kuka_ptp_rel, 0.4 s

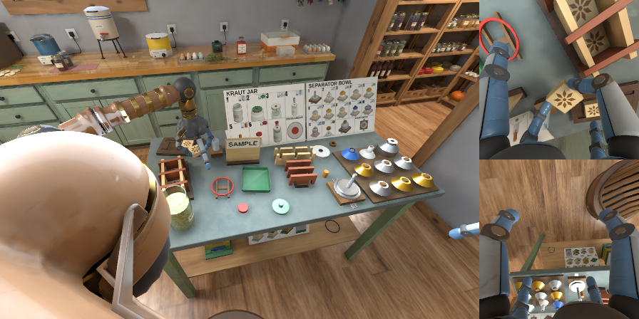R joints 62 78 -67 117 89 -115 -38, 584 -344 231, 0 0 -100, 0 100 0, 195, tips 0 -110 179, 109 0 179, 0 109 179, -109 0 179. L joints 93 82 -88 109 84 -94 -7, 511 606 100, 0 -1 -100, -92 39 0, 52, tips 0 36 178, 126 0 173, 0 -36 178, -123 0 174. Torso joints 297. Base. Head 37 44. Camera 101 51 685, 57 44 -70, 61 -79 0

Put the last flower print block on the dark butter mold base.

R: PTP_REL {A1 -0.07, A2 0.13, A3 0.14, A4 -0.08, A5 0.15, A6 -0.08, A7 0.04}
L: PTP_REL {A1 0.45, A2 1.13, A3 1.46, A4 -7.04, A5 0.89, A6 -0.16, A7 8.73}
L: GRIP(37.4)
L: SET_ring({ring_x 3.0, ring_y 0.0, ring_z 1.7})
SET_torso({t1 -1.6})
